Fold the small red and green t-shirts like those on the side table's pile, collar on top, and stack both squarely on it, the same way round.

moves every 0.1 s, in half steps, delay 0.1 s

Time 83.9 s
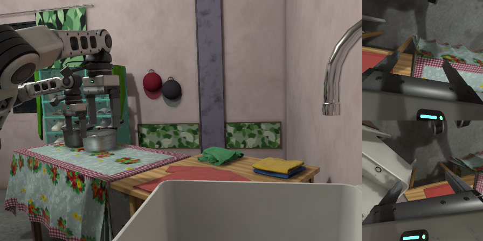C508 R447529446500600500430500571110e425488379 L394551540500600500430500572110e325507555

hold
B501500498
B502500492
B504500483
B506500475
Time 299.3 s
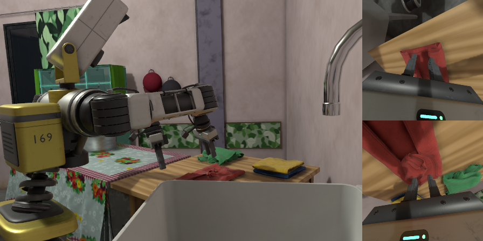C508 R530580556524593527450488586026e516516471 L480583521521595478487525596031e407544570

R502490437502526517503 L492496507517528498500
R501492434502528520500 L495498504517528498500
R501492434503528518500 L496498502516528500503
R496494435503526518500 L499500502512526500500
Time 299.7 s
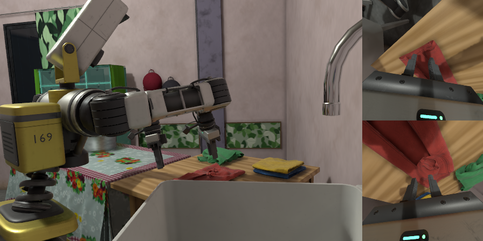C508 R530578543517595525471481594029e524512458 L478582523518597486508512599031e409541570

R494494439503526518503 L499502502507522500500
R492494442502526517500 L499502502504520500500
R488496445502526517500 L499500502504520500500
R481498452502528520500 L499500502504520498500
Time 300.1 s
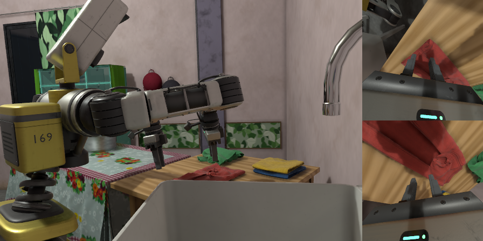C508 R529577529509596525493476597032e530510445 L478582523516598490526506596034e411540570

R477500459502528517500 L499502502504520498500
R472502465498528515500 L499504502504520500500e503490502
R466502467496528511500 L500504500504522500500
R464504466494528510500 L500502500504522500500
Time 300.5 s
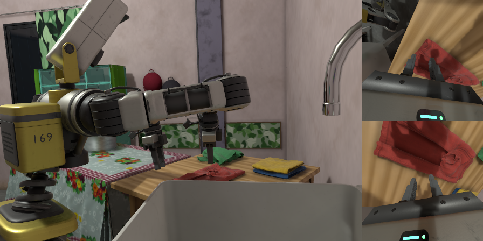C508 R524576520502597525516475595032e532511436 L477582523515598490540503592034e411539570

R462506466494526510500 L500502500505520499500
R462508466496528511500 L500504500505520499500
R459510467496528511500e501494487 L498504499503522499500
R461512468494528510500 L499504502503520499500
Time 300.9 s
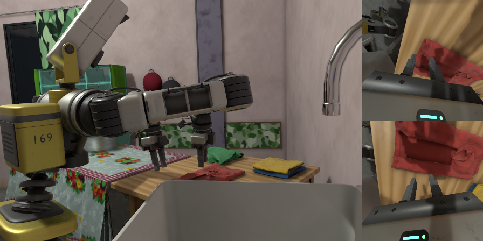C508 R516578512499598521538481591032e532511432 L477583523515599492554499584034e411538570

R461512471494528510500 L499504502505520499500
R463514472494528510500 L500504500505520499500
R467514477494528510500 L500504500504520500500
R474514481494528510500 L500506500502512501500
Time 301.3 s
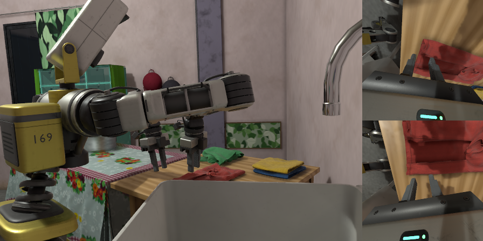C508 R507580506496598518557488581032e533510430 L477584523514599493567496574034e412537570

R478512485494526510500 L500506500500504500500
R482512487496516507500 L500506500
R484514491 L500508500
R486516492 L500508500
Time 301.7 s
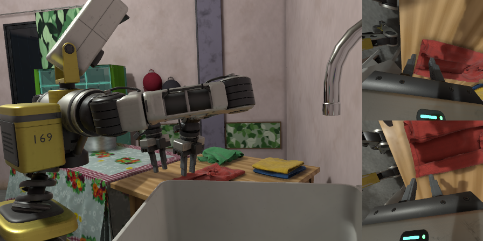C508 R502583502492599515571495570032e533512429 L477585524514599493571495570034e412538570

R487516495 L500508500
R490514497 L500508500
R496514500 L500508500
R497510501
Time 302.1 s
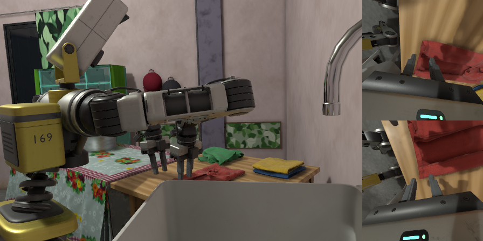C508 R500586501492599515571495570032e533513429 L477587523514599493571495570034e412539570

L500502500
hold
hold
R499508497 L501506503
R499514497 L501514503
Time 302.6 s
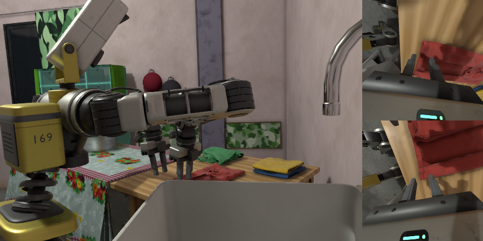C508 R499588501492599515571495570032e533514430 L477588523514599493571495570034e411539570

R499518497502500501500 L501518503
R498516499 L501518503
R499518497 L501518503
R498518499 L501518503
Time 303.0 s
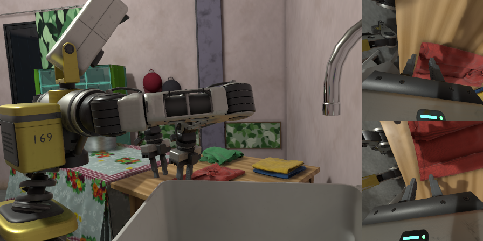C508 R499591501491598516571495570032e533516430 L477591524514599493571495570034e411540570

R500516500 L501516503
R500516500501498498500 L499516502
R500518500 L500518500
R498516499e500502504 L500518500
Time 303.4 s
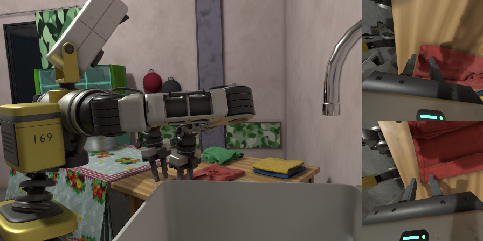C508 R499595500492598516571495570032e533518430 L477595525514599493571495570034e410542569

R500516500e501500503 L500516500
R500516500 L500516500
R500518500 L500516500
R500516500 L500516500
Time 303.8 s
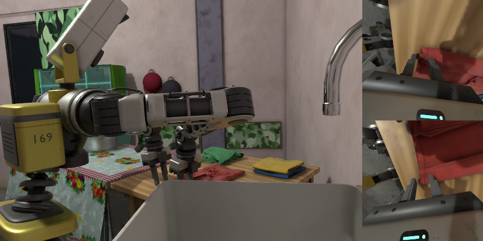C508 R499598500492598516571494570032e533519431 L477598525514599493571495570034e410544569

hold
hold
R500500500
L500500500
hold
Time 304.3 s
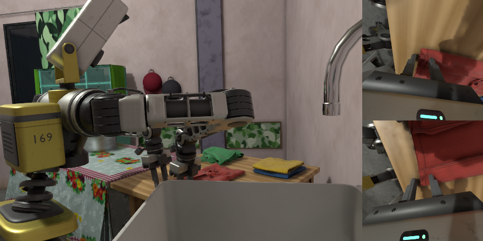C508 R499600500492598516571494570032e533520431 L477601525514599493571495570034e410545569

R500502500 L500502500
R500506500 L500506500
R500508500 L500508500
R500506500 L500506500
R500506500 L500506500
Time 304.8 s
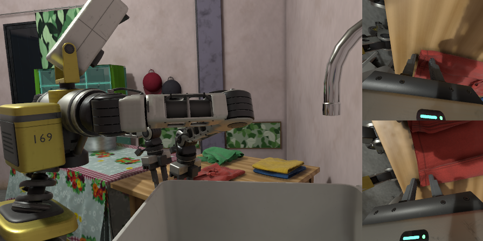C508 R499602500492598516571494570032e533520432 L477602525514599493571495570034e410545568

R500506500 L500506500
R500506500 L500506500
R500506500 L500506500
R500506500
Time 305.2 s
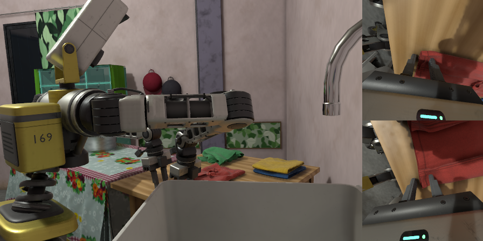C508 R499603500492598516571494570032e533521432 L477603525514599493571495570034e410546568

L498506499
R500506500
hold
L500506500
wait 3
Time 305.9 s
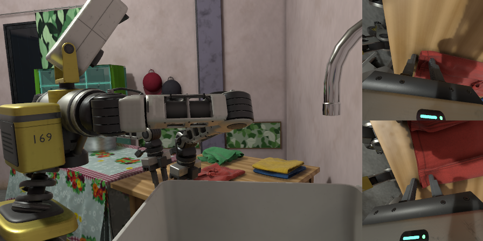C508 R499603501492598516571494570032e533521432 L478603525514599493571495570034e410546568

R502506501 L502506501
R503506502499500502496 L502506504500502500495
R504506505 L504506505
R503506502499500502496 L502506504499500502494
R505506503 L502506504
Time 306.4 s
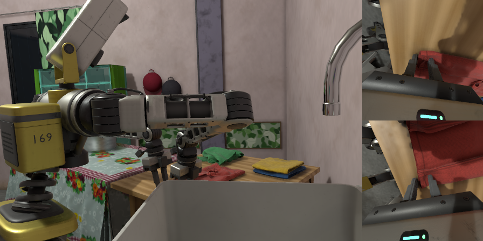C508 R499603501492598517571494571024e533521432 L478603525515599493571494570024e410546568

R505506503497502501495 L502506504499500502495
R505508503 L503508506
R505508503500500500495 L503508506500500500496
R506508506 L505508507
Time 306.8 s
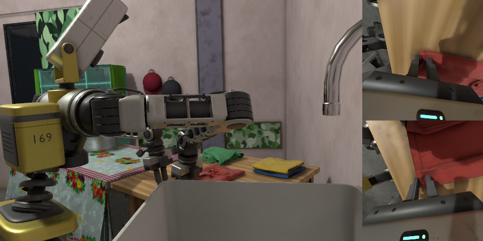C508 R500603502492598516571494570014e533521433 L479603526515599493571494570015e410546568

R505508503497500501493 L505508507501498503493
R505508503497500501493 L504508505501498503493
L501508503499500502495
R502508501500500500495 L501508503
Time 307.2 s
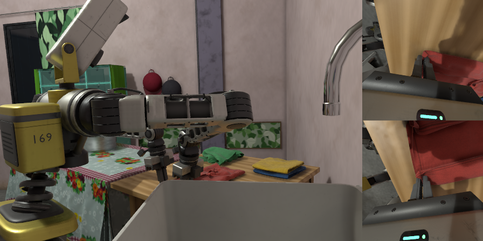C508 R501603503492598516571494570005e533521433 L480603527514599493571495570004e411546568

hold
R501508498
hold
hold
L501506503
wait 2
R503496499 L501496503503500499500
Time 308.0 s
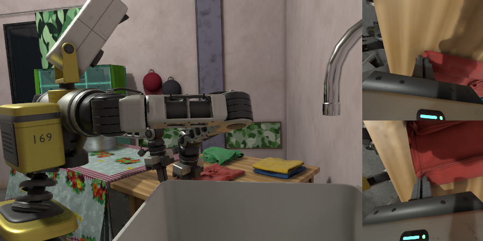C508 R501603503492598517571494570003e533521433 L480603527514599493571495570004e411546568

R503482499501500498500 L501482503
R503472502 L502472504502500497500
R502466504502500497500 L504464505502500497500
R505462507502500497500 L506462506504500498500
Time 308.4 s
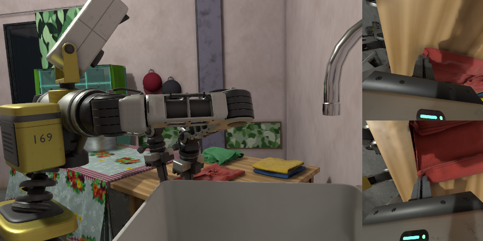C508 R502598503493598517571493570003e533520432 L480598527516599494571493570004e410544569

R508460507504500498500 L508462507504500498500
R511458509505500496500 L509458508505500496500
R514458512 L512456511505500496500
R515456518502500497500 L516454516505500496500
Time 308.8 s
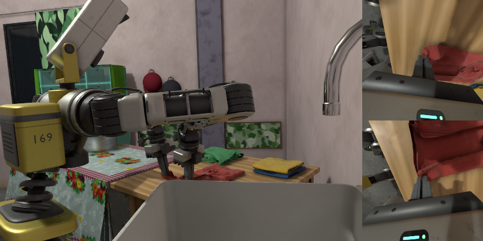C508 R503589505496598520570489570003e533516430 L482589529518598497571489570004e411540570

R519454520505500496500 L520454518505500496500
R524452523506500494500 L524454523505500496500
R525458524505500496500e496476507 L524458523505500496500
R516474516502500497500 L516474516
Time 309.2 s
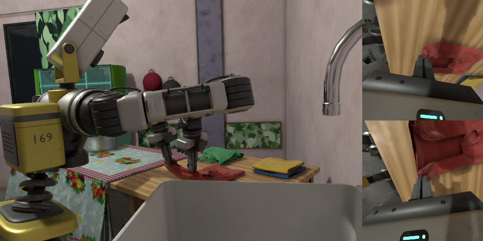C508 R508579509499597523570485570003e533512430 L487579533521598501571484569004e413535570

hold
R500500500
hold
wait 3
R514482515503500499500 L514482515502500497500
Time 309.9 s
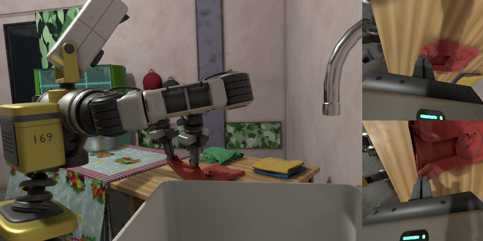C508 R509577511500597523570484569003e532509431 L488577535522598501570484569004e414533570

R531464530505500496500 L529464530503500495500
R541458537506500494500 L537456535505500496500
R542462540506500494500 L541460537506500494500
R544466544506500494500 L543466541506500494500
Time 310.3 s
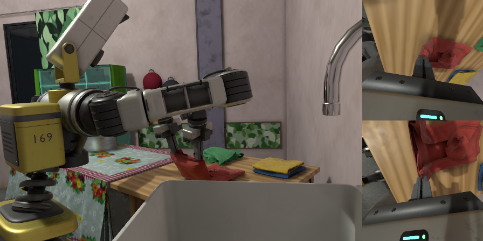C508 R515571516502597526570480569003e532507433 L493571540524597503570481569004e416530570

R546470545506500494500 L545472547506500494500
R547476546506500494500 L547476546506500494500e518476492
R549484547506502494500 L548482549507500492500
R550490550506502494500 L548488549507500492500
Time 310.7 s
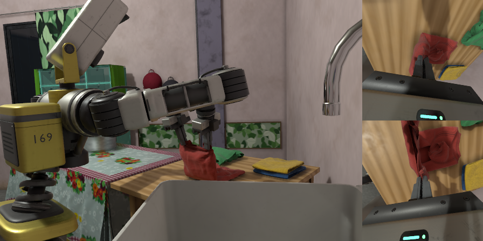C508 R525565525505595529569475568003e531506438 L503565549528596507569475568004e420525568

R550496550506500494500 L548496549506500494500
R547502546506500494500 L547502546507500495500
R546508545506500494500 L546506545508498493500
R544514544506500494500e488506537 L542514543507498492500
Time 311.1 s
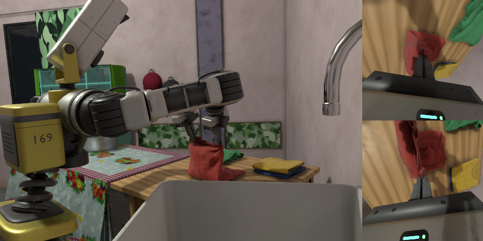C508 R535564536509594533568470567003e529508446 L513564559532594511568470567004e426524565

R542518543507500492500e488510537 L541520542506500494500
R540524539507500492500 L538524538506500494500
R536530534506500494500 L536528534506500494500
R533530531505500496500 L531532530506500494500
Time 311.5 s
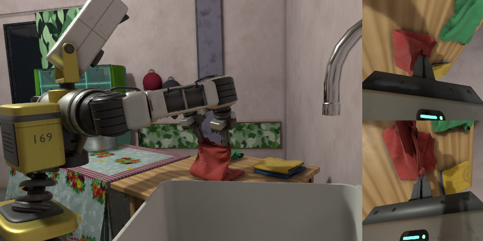C508 R545568545513592537567464566003e526511454 L522567568536592515566464566004e431525560

R528532528505500496500 L526536527506500494500
R524536523506500494500 L524536523505500496500
R522538522506500494500 L520538521505500496500
R520540518505502496500 L519538515505500496500
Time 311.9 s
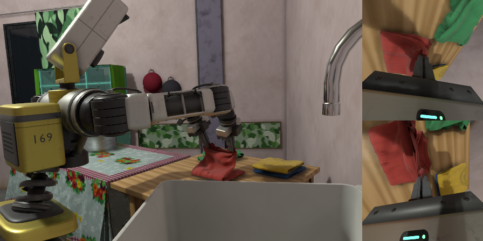C508 R551575551516590540565460564003e524517460 L528575574539590518565459564004e436528556

R514540515505502496500 L515538513505500496500
R510538510503500495500 L512538511505500496500
R508536507503500495500 L508536509505500496500
R506534506 L506534506503500495500
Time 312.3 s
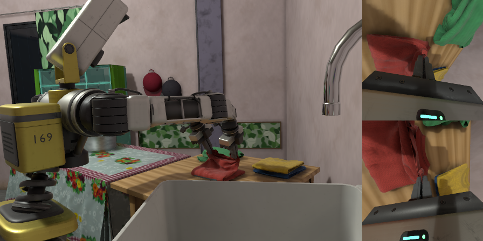C508 R554584554519589542564456563003e522523463 L532583577541589521564456563003e438532552

R504532505504500498500 L505534503502500497500
R502530504504500498500 L502530504504500498500
R503526499 L502526501504500498500
R500516500501500498500 L500516500
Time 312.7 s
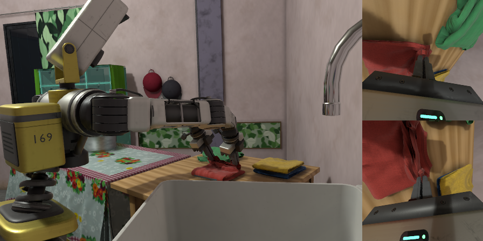C508 R555591555521587544563453562003e521527464 L533591578543587523563453562003e439535550

hold
hold
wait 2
R502500501500500500510 L501500503499500497510
R503502502500500500516 L502502504500500496515
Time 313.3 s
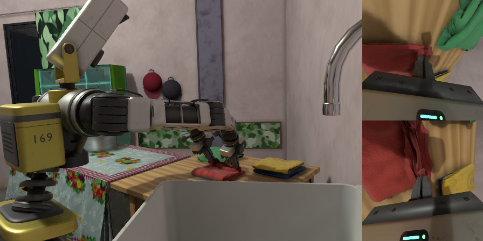C508 R555593555522587544563453562003e520528464 L533593578544587523563452561003e439536550

R504504505 L503504502501502494500
R506502506503498499500 L505502503501502494500
R507502508504498498500 L507502508503502495500
R508502509505500496500 L508502509504502493500
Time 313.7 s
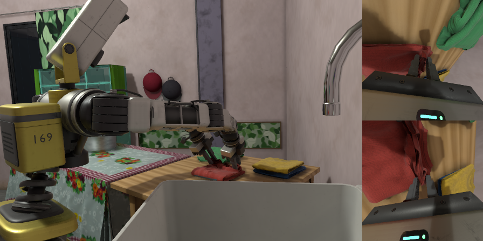C508 R556593556522587545563452562019e520529465 L534593579548585523561449561018e437538551

R509504512505500496500 L510504510502502492500
R514504512505500496500 L513502514502502492500
R515502513505500496500 L517502514504502493500
R516502516505500496500 L517504514504502493500
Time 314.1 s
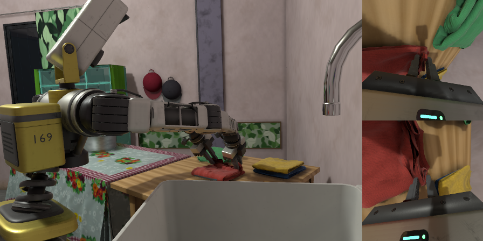C508 R559594559524584548561448560019e517531468 L536594582553581524559444558018e439538549

R514502515505500496500 L515504513502502492500
R511504513503500495500 L512502511502502492500
R510502510503500495500 L508500509504502493500
R506500506505500496500 L506500506504502493500
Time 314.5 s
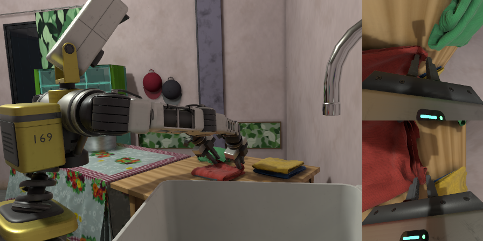C508 R562594561527582550559445559019e514533471 L539594584557578525557440556018e441539546

R503494502 L502496504500502496500
R503486499500500500503 L501488503497500501503
R502474497498500503500 L498476503495500504500
R503464495496500502500 L496468500
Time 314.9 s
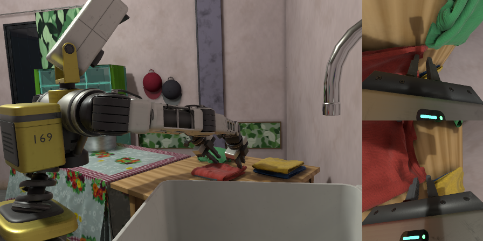C508 R563593562528581552558443558022e514532471 L540593586559576525556438556021e441539546

R501458494496500502500 L492464502498500503500
R500460493 L492464502497500505500
R501474494 L497476501
hold
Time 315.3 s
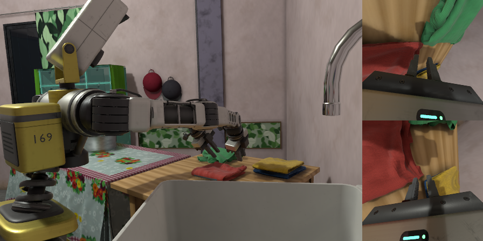C508 R563584561527582550559445559022e518527469 L538585586557579523558442557021e439535550

L499500502
hold
hold
R499488478496500502500 L496494495497492498503e489494515
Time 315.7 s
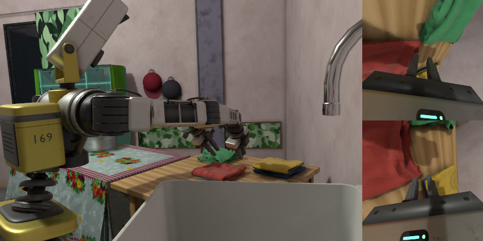C508 R563584561527582550559445559022e518527469 L538585586557579523558442557021e439535550

R496474459495502504503 L493488489491484495500
R496466447495502504500 L492484486491482495500
R492472449494500506500 L494486487490482497500
R492472449493500505500 L495486488490480497500
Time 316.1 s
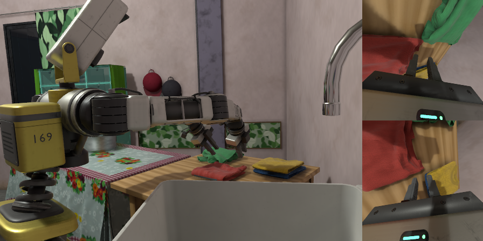C508 R562579553525584548561448560025e524522460 L537583584557579524551443565024e436534554

R491472451493500505500 L495486485491480495503
R489472452495500504500 L495486485491482495500
R488474454495502504503 L495488488491482495500
R487476455493502505500 L496488486490482497500
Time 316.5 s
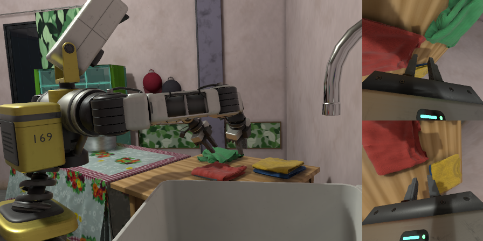C508 R560573543522587544563453562025e529516449 L536580581555579527539447575027e434533556

R483478458493500505500 L497490485490482497503
R480480458494500506500 L497490485491482495500
R478480457495500504500 L497492485491482495500
R478480457495500504500 L496494486490482497500
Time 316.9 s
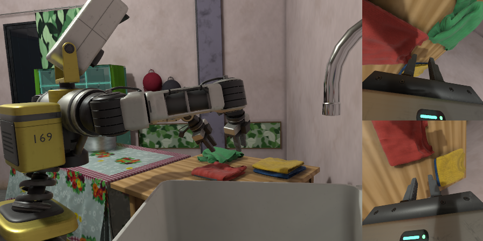C508 R556568532519590540565458563028e531511439 L535577578554579530525451584030e433533557

R478480457495500504500e504478465 L497494485490482497503
R477480459494500503500 L497496485491480495500
R477480459494500503500 L498496483491480495500
R476482458495500504500 L500498484491480495500
